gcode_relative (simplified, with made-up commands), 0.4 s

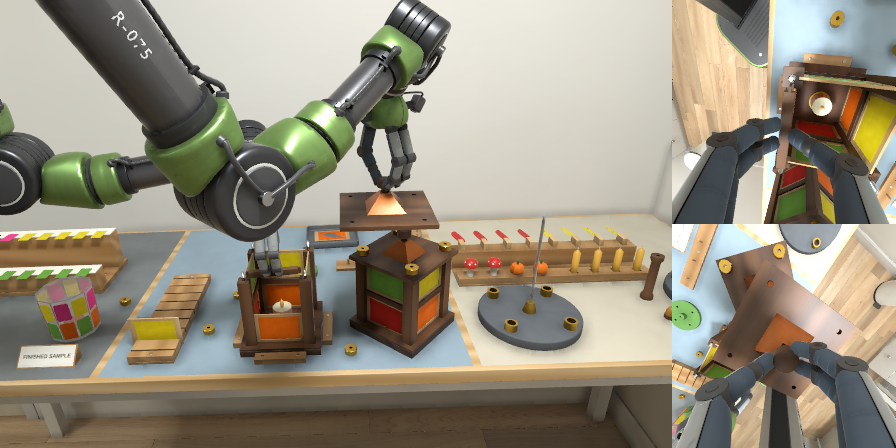R 586 -207 359, -1 -5 -100, -20 -98 6, 16, tips 0 -17 145, 12 16 146, -12 17 146. L 461 -44 191, -8 -14 -99, 75 64 -15, 6, tips 0 13 144, 12 -11 146, -12 -11 146. Base. Camera -34 -633 624, 69 60 -42, 64 -77 -4

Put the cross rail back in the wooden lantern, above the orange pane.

T1 G91 G1 X0.0 Y0.0 Z0.0 A0.0 B0.0 C0.0 S1.4
T2 G91 G1 X-0.2 Y0.6 Z-6.8 A0.0 B0.0 C0.0 S0.0
